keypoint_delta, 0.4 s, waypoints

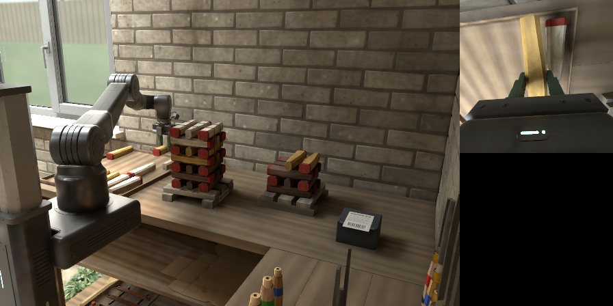R -309 535 1844, 0 100 0, 88 0 -47, 39. Base. Camera 625, 0 29 96, 100 -1 0

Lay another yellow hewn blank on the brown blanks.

R611437434512501494490501506 B500500500
